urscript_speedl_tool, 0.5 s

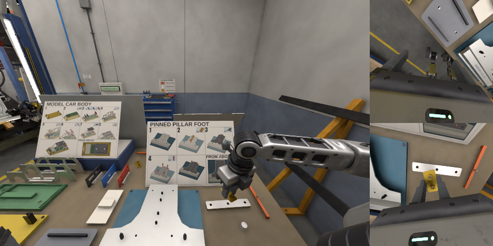R 154 381 309, -5 99 12, 91 0 40, 27. L -346 311 77, 0 100 0, 84 0 54, 110. Base. Head -33 22. Camera 480, 0 37 93, 100 0 0

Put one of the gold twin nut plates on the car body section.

speedl(in_tool([0.043, -0.225, 0.005, -0.06, 0.00, 0.41]), a=5) # right
rq_move(254) # right
speedl(in_tool([0.000, 0.000, 0.000, 0.00, 0.00, 0.00]), a=5) # left
rq_move(0) # left
set_base([0.000, 0.000, 0.000])
set_head([0.00, 0.00])
